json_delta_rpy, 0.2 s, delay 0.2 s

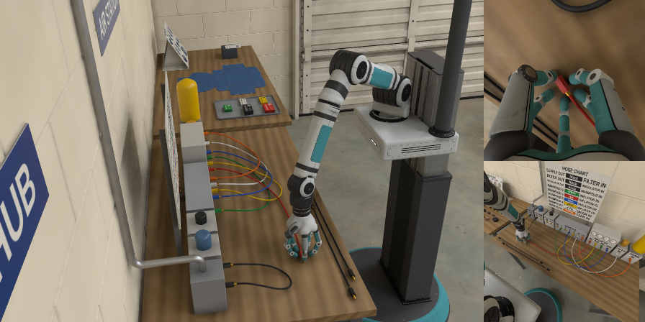R 490 384 17, 1 14 -99, -5 -99 -14, 40, tips 0 -32 146, 25 -8 146, 16 21 146, -15 21 146, -25 -8 146. Base. Camera 805 1659 1118, -9 -87 -49, -99 13 -5

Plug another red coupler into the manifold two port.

{"arm": {"grip": 0.14, "thumb": {"thumb_x": 0.0, "thumb_y": 4.1, "thumb_z": -1.1}, "index": {"index_x": -4.5, "index_y": 2.0, "index_z": -2.0}, "middle": {"middle_x": -2.4, "middle_y": -4.4, "middle_z": -2.0}, "ring": {"ring_x": 3.4, "ring_y": -3.5, "ring_z": -2.0}, "little": {"little_x": 4.5, "little_y": 2.0, "little_z": -2.0}}}
